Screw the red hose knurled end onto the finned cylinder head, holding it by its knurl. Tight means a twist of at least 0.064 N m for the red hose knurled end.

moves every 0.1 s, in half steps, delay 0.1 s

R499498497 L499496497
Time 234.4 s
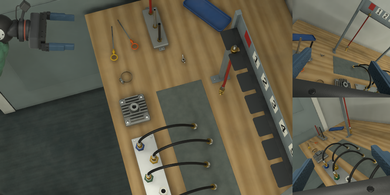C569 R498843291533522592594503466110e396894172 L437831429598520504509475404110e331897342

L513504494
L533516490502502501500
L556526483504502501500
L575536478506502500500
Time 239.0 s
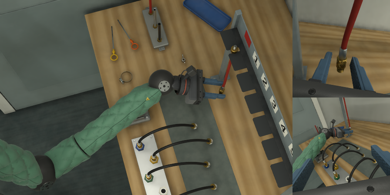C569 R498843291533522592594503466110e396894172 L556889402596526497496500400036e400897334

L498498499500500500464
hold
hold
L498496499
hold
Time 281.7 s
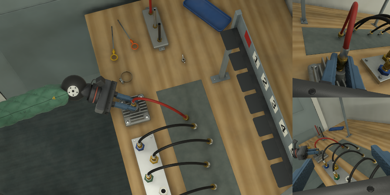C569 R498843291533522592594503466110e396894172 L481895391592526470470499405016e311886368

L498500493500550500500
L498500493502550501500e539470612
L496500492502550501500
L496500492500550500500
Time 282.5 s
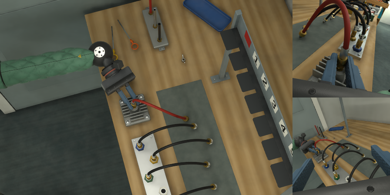C569 R498843291533522592594503466110e396894171 L480895390546526415412499453016e332875407

L492500491501552498500
L492500493501550498500
L492500493500542500500
L493498496502528501500
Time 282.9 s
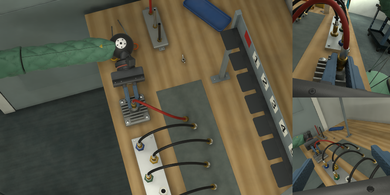C569 R498843291533522592594503466110e396894171 L479895390514525404401500486016e348870418

L493498496502516501500
L495498496500506500500
hold
hold
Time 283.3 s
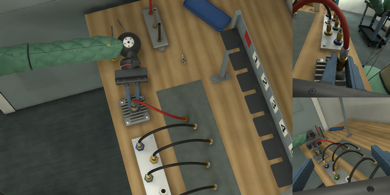C569 R498843291533522592594503466110e396894171 L479895390508526404400500492016e351869419

hold
L495498496500502500515
hold
hold
hold
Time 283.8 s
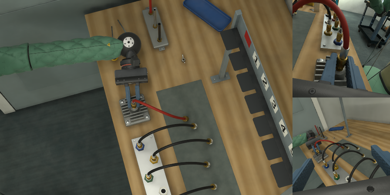C569 R498843291533522592594503466110e396894171 L479896389507526404400500492031e351869419

L499498497500492500500
L501498496500478500500
L501498496500460500500e441522462
L505496497500444500500
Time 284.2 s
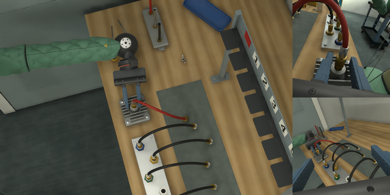C569 R498843291533522592594503466110e396894171 L479896389518526405402500481031e343871415

L504496499500434500500
L504496501503432499500
L503498503500432500500e414530409
L505498504500430500500
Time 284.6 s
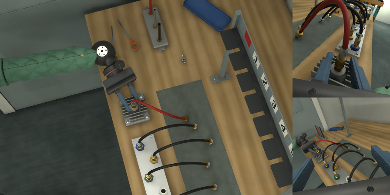C569 R498843291533522592594503466110e396894171 L480896390559526424421500438031e323877399

L505498504500430500500
R499498497 L503496505500430500500e440526394
L501496504501436498500
L501496504501446498500
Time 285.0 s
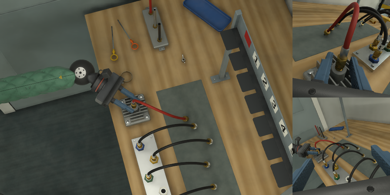C569 R498843291533522592594503466110e396894171 L481896391589527462461499408031e309882378

L501496503501452498500e489528398
L499496502501456498500
L499496502500460500500
L500496500500468500468
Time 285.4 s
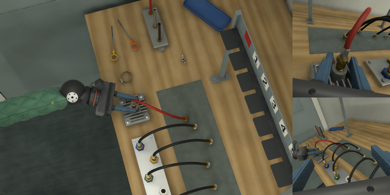C569 R498843291533522592594503466110e396894171 L481896392596526495495500400031e310889350

L499498497500482500500
hold
hold
hold
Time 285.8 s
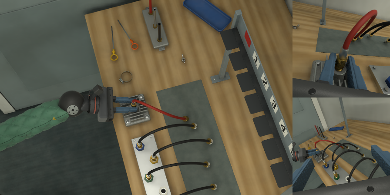C569 R498843290533522592594504466110e396894171 L481895392596526506506500400017e313892339

hold
R498498499 L498498499500502500500
L498498499500512500500
L499498497500526500500
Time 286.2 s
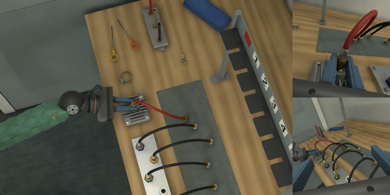C569 R498843291533522592594504466110e396894172 L481895392596526504505500400016e311891344

L499500497500538500500e480466645
L497500495500546500500e495462644
L497500495502548501500
L498500493502550501500
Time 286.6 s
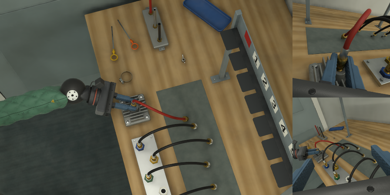C569 R498843291533522592594503466110e396894172 L481895391594525475475499403016e308882376

L498500493502548501500e530464613
L496500492501550503500
L496500494501550503500
L496500494502552501500
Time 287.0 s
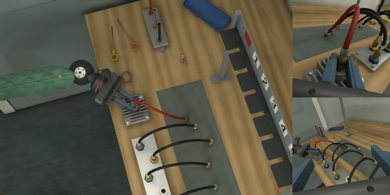C569 R498843291533522592594503466110e396894171 L481895391579526444442499418017e316876396

L494500492502550501500
L494498494502548501500
L496498494500538500500
L495498496500528500500
